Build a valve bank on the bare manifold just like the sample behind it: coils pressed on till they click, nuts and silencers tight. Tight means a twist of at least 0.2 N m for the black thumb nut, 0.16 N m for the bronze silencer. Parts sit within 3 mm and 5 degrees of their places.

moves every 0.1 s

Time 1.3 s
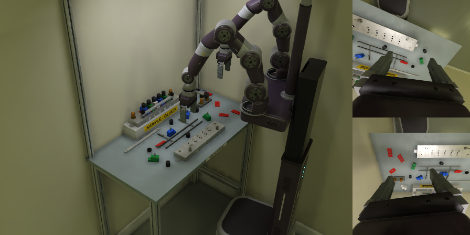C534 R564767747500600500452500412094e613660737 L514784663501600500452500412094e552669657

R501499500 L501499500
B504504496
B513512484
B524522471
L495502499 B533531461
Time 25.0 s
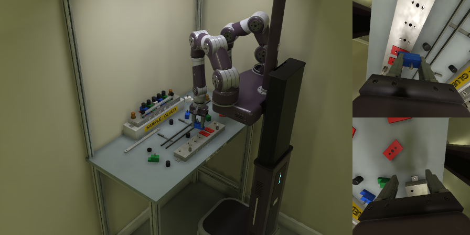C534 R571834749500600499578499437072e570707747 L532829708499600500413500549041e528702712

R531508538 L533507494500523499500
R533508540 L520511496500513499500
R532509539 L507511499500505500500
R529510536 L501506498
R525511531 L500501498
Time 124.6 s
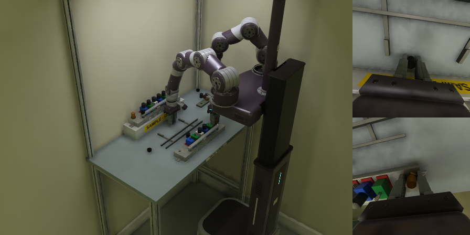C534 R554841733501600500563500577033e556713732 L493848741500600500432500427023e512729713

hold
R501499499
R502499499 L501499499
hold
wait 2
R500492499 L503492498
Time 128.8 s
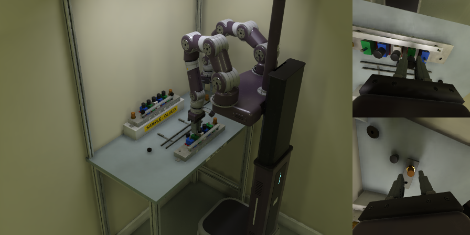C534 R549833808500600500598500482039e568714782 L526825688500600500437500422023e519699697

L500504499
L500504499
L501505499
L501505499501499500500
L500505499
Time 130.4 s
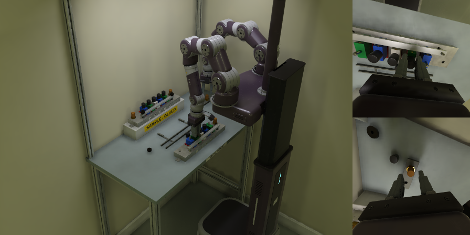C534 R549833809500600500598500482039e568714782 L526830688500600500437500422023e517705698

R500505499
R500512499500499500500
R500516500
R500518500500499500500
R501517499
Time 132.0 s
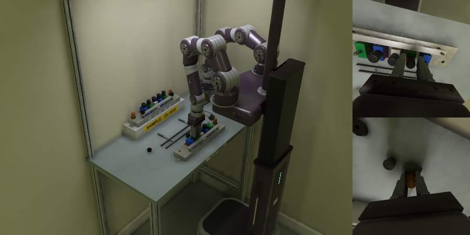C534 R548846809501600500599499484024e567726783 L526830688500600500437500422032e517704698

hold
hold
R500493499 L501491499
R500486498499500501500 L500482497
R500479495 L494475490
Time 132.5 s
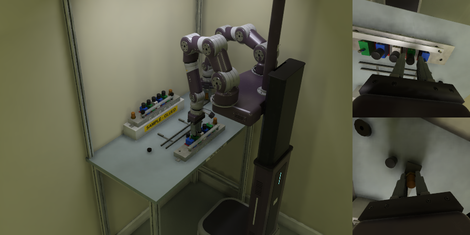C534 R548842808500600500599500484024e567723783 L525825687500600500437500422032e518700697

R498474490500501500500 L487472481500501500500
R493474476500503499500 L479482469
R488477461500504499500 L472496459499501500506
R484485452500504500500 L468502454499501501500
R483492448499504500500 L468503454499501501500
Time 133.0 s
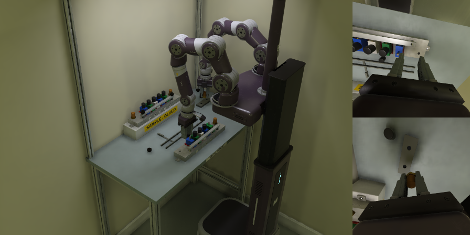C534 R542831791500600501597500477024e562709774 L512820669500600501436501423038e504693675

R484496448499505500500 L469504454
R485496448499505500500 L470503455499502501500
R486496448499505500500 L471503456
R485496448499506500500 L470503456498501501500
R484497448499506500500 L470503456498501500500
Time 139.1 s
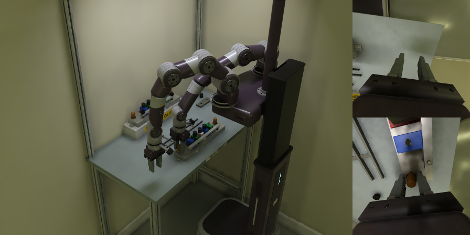C534 R502839669500600500578500437033e546732690 L474828617500600500432500427038e493703625

R502480503 L507491513
R503469509500501500500 L512491526
R506465520500502500500 L517493536
R511474536500502500500 L521497543
R514486548500503499505 L521499547e503497533
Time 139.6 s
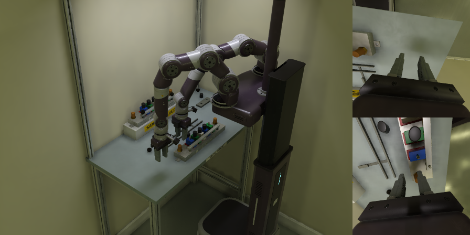C534 R505825681499600499576500435035e545714695 L482825635500600500432500427038e493698636

R514494552501503499500 L521501548
R514499553501503500500e499493515 L522502547e496501538
R515501553501503500500 L522503546
R515500554500503499500 L521503546501500500500
R515500554500503499500 L522504547
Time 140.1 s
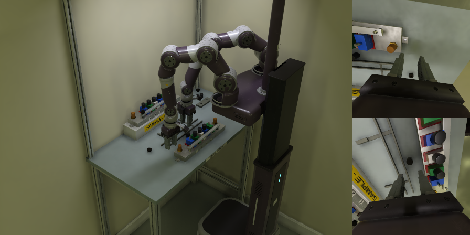C534 R512825710500600499572499431038e544706712 L494827660500600499432499427038e494699658

R515500553501503500500 L522504547
R515501553501504500500 L523504547
R514501553501504500500 L522505547
R515501553501504500500 L521506546
R514500553501504500500e504500521 L521507546e519508543
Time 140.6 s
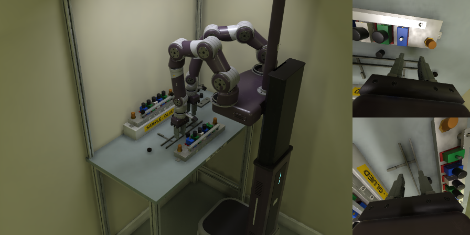C534 R520826739500600500567500426038e546704733 L505830686500600498432499427038e504702685

R514500553501504500500 L521508546e521509541
R515501554500504500500e507502541 L521510545e525511536
R515501554500504500500e507502540 L519512542e524513529
R514501553501503499500 L516513535e517515525
R514501552501503499500 L510513522502500499500
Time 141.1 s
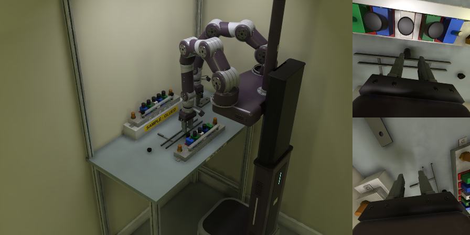C534 R527826769500600499562499421038e551704754 L515837707500600499432499427038e516708705

R513500552501504500500 L505511511
R513500553501504500500 L502506504
R514501552501503500500
R513500553501503500500
R513501553501504500500
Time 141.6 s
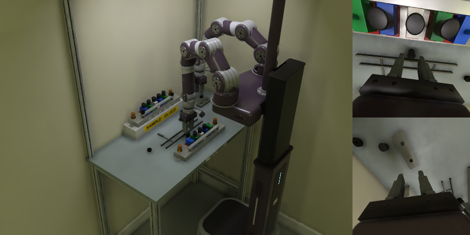C534 R534827798500600499556499417038e559708772 L516839709500600500432500427038e518711706

R513503553501503500500
R513507551501503500500
R511516543501503500500
R509524532
R505523518501501500500
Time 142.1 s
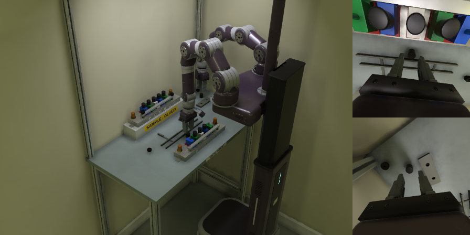C534 R541835821500600499553499415038e567723785 L516839710500600500432500427038e517711706

R502517506
R501508500
R500502499
hold
hold
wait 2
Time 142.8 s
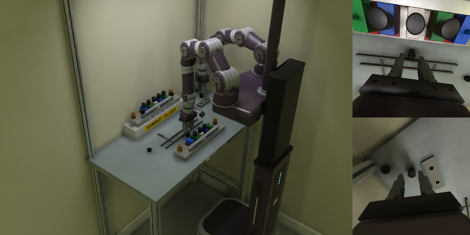C534 R541839822500600499552500415038e568728785 L516839709500600500432500427038e517711706

R500499498 L500500498
hold
R500498498
L500499499
hold
hold
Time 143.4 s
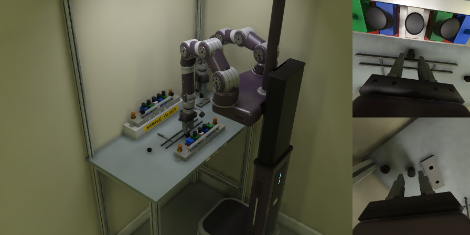C534 R540838822500600500552500415038e568728785 L516839709500600500432500427038e517712706

L501505498
L501512498
L501515498
L501514499
L501511499
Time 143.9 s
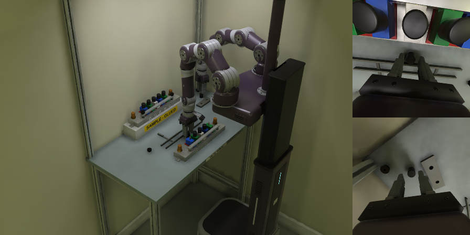C534 R540838822500600500552500415038e568728785 L516845709501600500432500427038e517718707

L500507499
L500504499
hold
hold
L500499499500500500462
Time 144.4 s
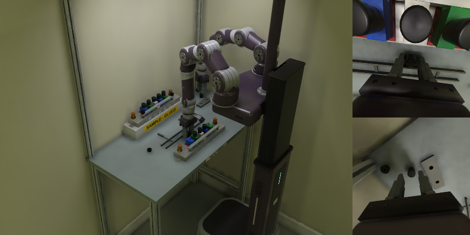C534 R540838822500600500552500415038e568728785 L516848709500600500432500427038e517720707

hold
hold
L501499499
hold
hold
L500492499
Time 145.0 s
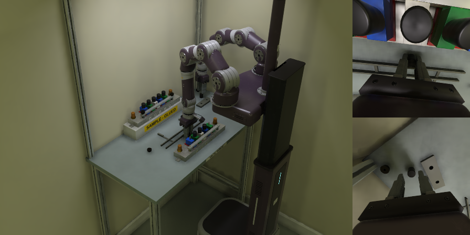C534 R540838822500600499552500415038e568728785 L516847709501600500432500427023e517720707

L500484499
L501473497
L501462495500499500500
L501456492500498500500
L501455486499497500500
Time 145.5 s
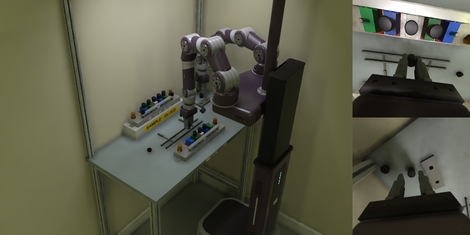C534 R540839822500600499552499415038e568728785 L516828707500600501433500426023e518703704

L502459476
L503468466499498500500
L503484457499497500500
L503499453
L503508459500498500500
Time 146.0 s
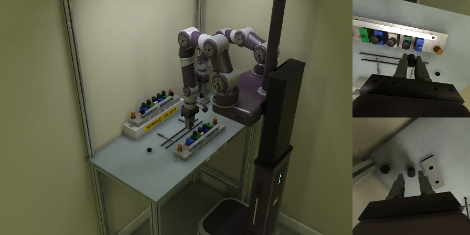C534 R540838821500600499552500415038e568728785 L517818687500600501436501423023e515691691

L503513469e479517489
L502513483e485517498
L501511494e492514503
L502506498499500500500
R501499499
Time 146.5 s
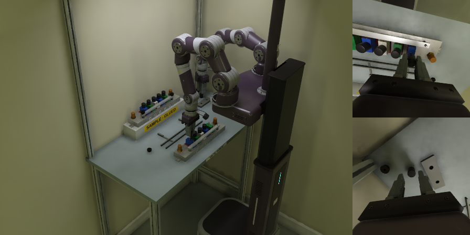C534 R540839822500600500552500415038e568728785 L518824681500600500437500422023e508698689

L501500499
hold
hold
hold
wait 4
L500501499
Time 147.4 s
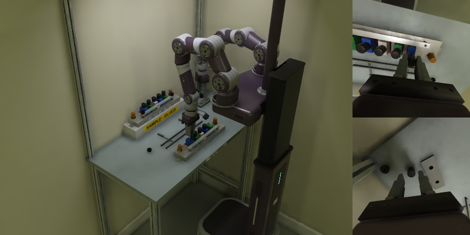C534 R540839821500600500552500415038e568728785 L518824681500600500437500422023e508698689

L500504500
L500505500
L500504500
L501504499
L501505499
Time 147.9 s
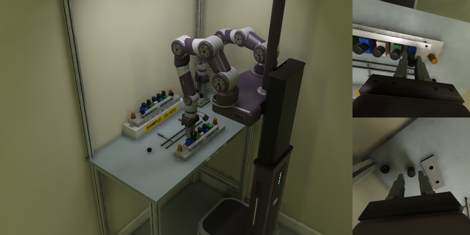C534 R540839821500600500552500415038e567728785 L518827681500600500437500422023e507701689

L500505499
L500505499
L501505499
L501504499
L501504499
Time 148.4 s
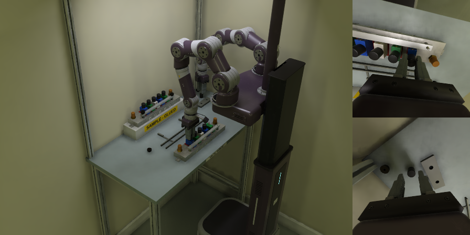C534 R540839821500600500552500415038e567728785 L518830681500600500437500422023e506704690

L501505499
L500503499
L500499499
hold
hold
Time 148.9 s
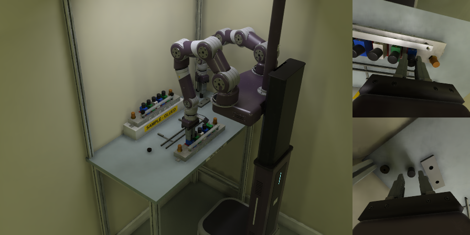C534 R540839821500600500552500415038e567728785 L518831681500600500437500422023e506705690

hold
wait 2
L501502499
L501504499
L501505499
L500507499
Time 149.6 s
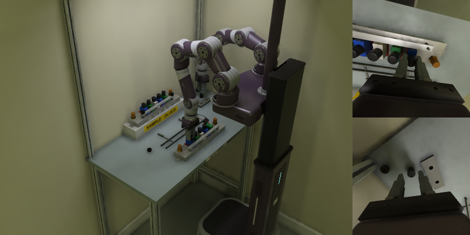C534 R540839821500600500552500415038e567728785 L518831681500600500437500422023e506705690

hold
hold
L500504499
L500501499
hold
hold
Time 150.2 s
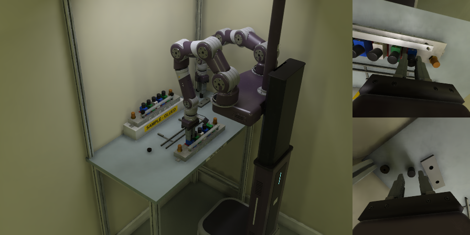C534 R540839821500600500552500415038e567728785 L518831681501600500437500422023e506705690

R500506499
R500514498
R500516498
R500513499
R500509499
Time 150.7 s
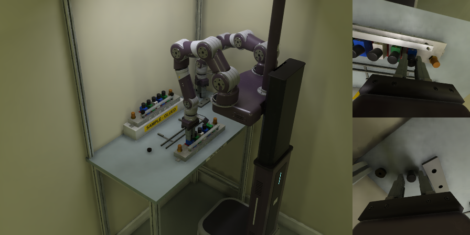C534 R540846821500600499552499415038e568735785 L518831681500600500437500422023e506705690

R500506499
R500503499
hold
hold
R501499499500500500462 L501501499500500500510
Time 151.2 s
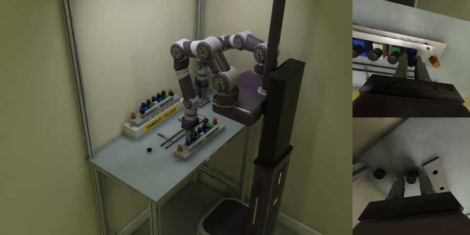C534 R540847821500600499552500415037e568737785 L518831681500600500437500422028e506705690

hold
hold
hold
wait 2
R500491497 L500492499
R501484494 L498484499500498500500
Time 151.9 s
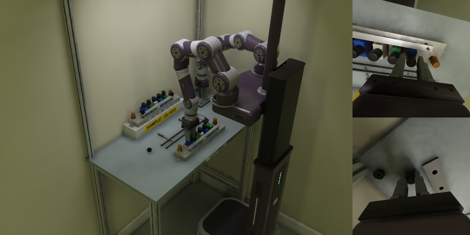C534 R540846821500600499552500415022e567735785 L518830681500600500437500422033e506704690

R502478482500501500500 L489478498500492500500
R502476469500502500500 L476478496500485500500
R502477459500502499500 L460491494500478500500
R503480452499502499500 L447508494500472500507
R502483449499502500500 L442517494500469500500
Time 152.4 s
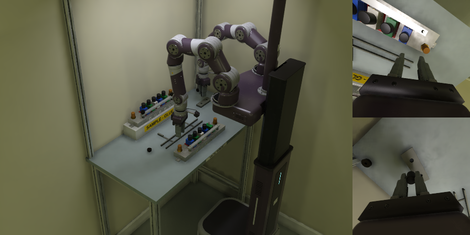C534 R541835804500600501550501413022e564716778 L501824679501600500466500406040e500697680

R502485450499503500500 L442520494500467501500
R504487450499503499500 L444520495500467501500
R505488449499503499500 L446520495500468501500
R504489449499503500500e495491485 L452520495500473501500e475527491
R503490449499502500500e490485470 L460520495500480501500
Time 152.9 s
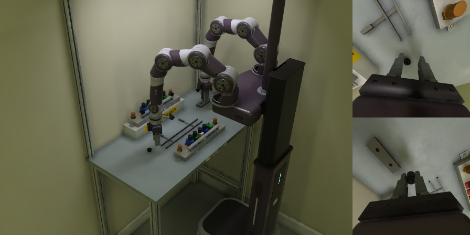C534 R542828776500600500545500411022e558703764 L471836677501600500524500403040e486710672

R503490449500502499500e490487467 L473517497500487501500
R504490449499503499500e491488465 L487513498500492501500
R505490450499503500500e492489464 L495506500
R504492450499503500500e493491461
R503492450500503500500 L501500501500500501500
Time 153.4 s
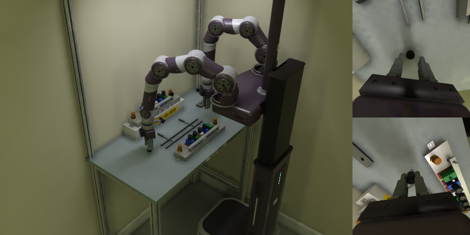C534 R543823748500600500540500408022e553696744 L463842676501600500538500407040e483718670

R502492450500502500500
R501492450499502500500
R501494451499502499500
R501497458 L502498500
R501501467499501500500
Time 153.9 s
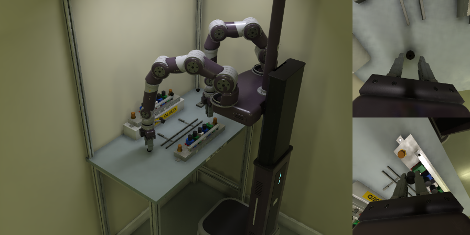C534 R544820721500600501537501407022e552693720 L463842676500600500538500407040e483718670

R500505481
R500508493
R499506499
hold
hold
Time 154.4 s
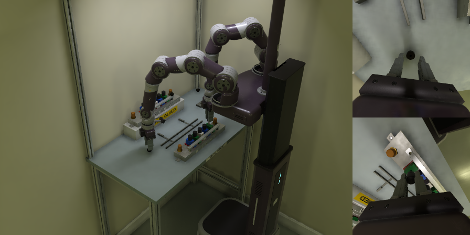C534 R544823716500600500536500407022e554697717 L463842676500600500538500407040e483718670

hold
hold
R502499500
L502499501
hold
L502498501
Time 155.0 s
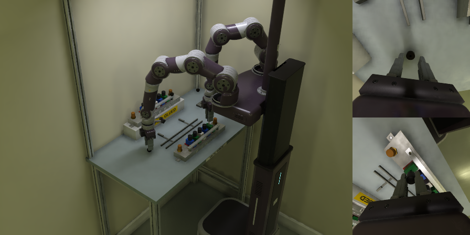C534 R544823716500600500536500407022e554697717 L463842676500600500538500407040e484718670

hold
hold
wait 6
R501500500
R501502500
R501504501
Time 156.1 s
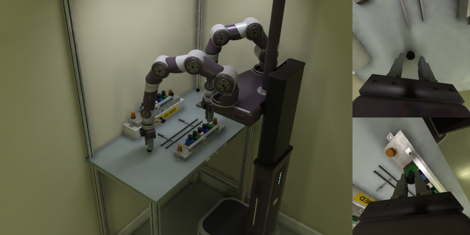C534 R544824716500600500536500407022e553697716 L463842676500600500538500407040e484717671

R501504501
R501504500
R501504500
R502505500
R502505500
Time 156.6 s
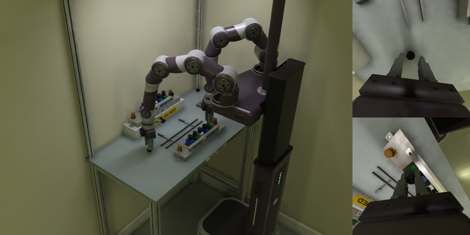C534 R544827716500600500536500407022e553700717 L463842676500600500538500407040e484717671

R501504500
R501504500
R501505500
R501505500
R501505500
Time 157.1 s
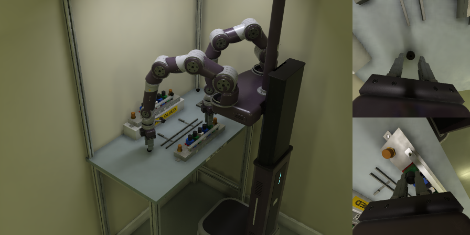C534 R543830716500600500536500407022e553703717 L463842676500600500538500407040e484717671

R502505500
R502503500
R501499500
hold
R501500500
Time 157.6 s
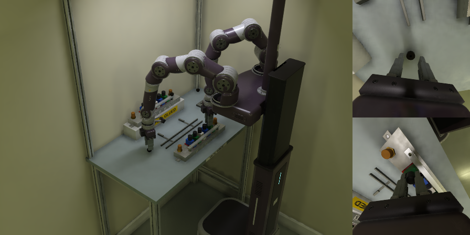C534 R543830716500600500536500407022e553704716 L463842676500600500538500407040e484718671

hold
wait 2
R502502500
R502503500
R502505500
R502507500
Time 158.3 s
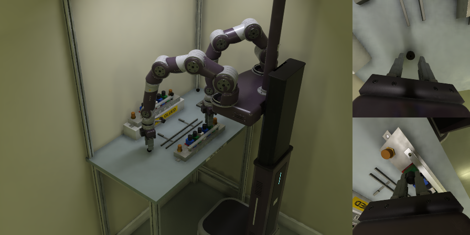C534 R544831716500600500536500407022e553704716 L463842676500600500538500407040e484718671

hold
hold
R501504500
R501501500
hold
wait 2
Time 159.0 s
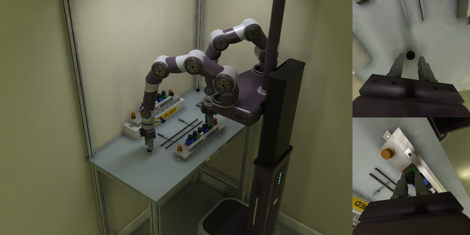C534 R543831716500600500536500407022e553704716 L463842676500600500538500407040e484718671

hold
L501503501
L501508501500501500500
L501510501
L501511501
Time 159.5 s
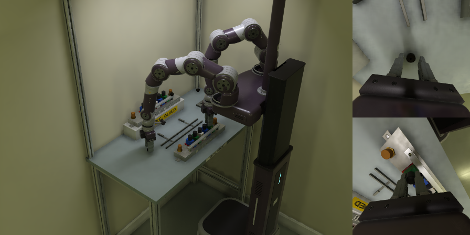C534 R543831716500600500536500407022e553704716 L463846677501600500537500407040e483721671

L501509500
L501506500
hold
L501500500
R502501500500500500510 L502499500500500500461
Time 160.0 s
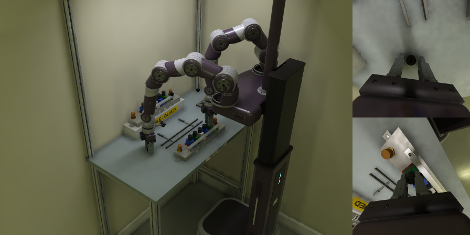C534 R543831716500600500536500407022e553704716 L463848676500600500537500407040e483724671

hold
L501499500
hold
hold
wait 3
R502500502
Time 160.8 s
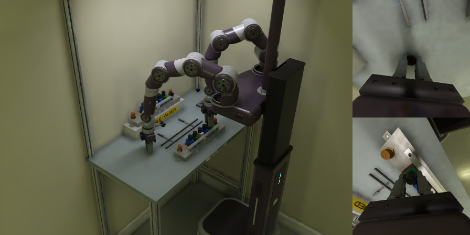C534 R544831716500600500536500407032e553704716 L463848676501600500537500407024e483724671

hold
hold
hold
R502491500 L502491500500497501500
R502482503501502501500 L505481500500492501500
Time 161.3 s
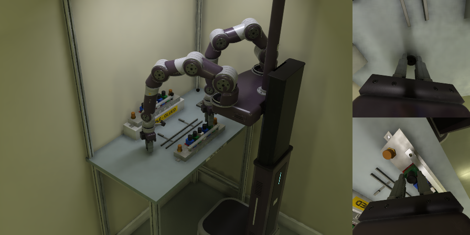C534 R544828717500600500536500407032e553703717 L463846676500600500540500408024e483723671

R501475513501505501500 L516470498500483500500
R500474525500509501500 L529465496500473499500
R499484539500512504500 L543467495500462499500
R499498549501514507505 L553473493500456499500
R500505549502514508500 L553481492500457499500
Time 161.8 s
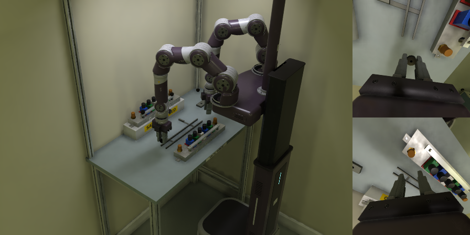C534 R542821736493600501516503401037e558695730 L483830674500600500587500451024e489704671

R499506544502514507500e520510529 L550487492500460499500e513492499
R498507544502515507500 L552490492501460500500
R498507547503516508500 L557491492500457500500
R499507549504516509500 L556494492500461499500
R499508549504516510500e504511528 L548499493501470499500
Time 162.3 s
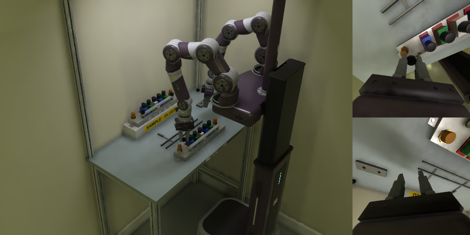C534 R541825761480597510486507401037e571702744 L512825669500600500597500523024e497699675

R498507549504517510500 L533504495501481499500
R498507549504517509500 L515510497500491500500
R498506548505516508500 L504509499
R498505548505516509500 L501504499
R498505549505517509500 L501500499500500500500
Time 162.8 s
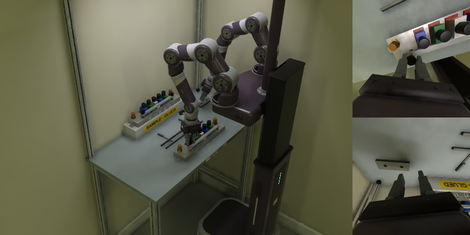C534 R539829788469592524456508411037e573709758 L518829668500600500593500536024e498705677

R499506550505517509500
R499507551503517507500
R499507553501517504500
R499508555499517503500
R499508555499516503500
